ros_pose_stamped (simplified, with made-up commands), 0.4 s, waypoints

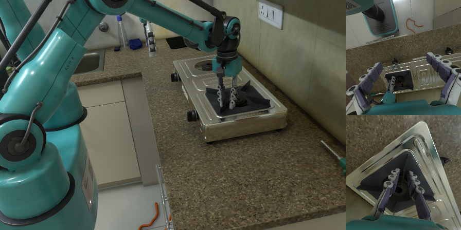R 589 157 112, 0 0 -100, -71 71 0, 25. L 364 290 287, 0 0 -100, 0 100 0, 116. Camera 303 -732 619, 9 86 -50, 98 -16 -10
right_pose: {position: {x: 0.5894, y: 0.1572, z: 0.1120}, orientation: {x: 0.383, y: -0.924, z: -0.002, w: 0.001}}
right_gripper: {position: 0.0247}
left_pose: {position: {x: 0.3641, y: 0.2901, z: 0.2868}, orientation: {x: 0.000, y: -1.000, z: 0.001, w: 0.001}}
left_gripper: {position: 0.1160}

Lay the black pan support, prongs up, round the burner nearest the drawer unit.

right_pose: {position: {x: 0.5905, y: 0.1570, z: 0.1199}, orientation: {x: 0.383, y: -0.924, z: -0.002, w: 0.001}}
right_gripper: {position: 0.0309}
left_pose: {position: {x: 0.3641, y: 0.2900, z: 0.2868}, orientation: {x: 0.000, y: -1.000, z: 0.000, w: 0.000}}
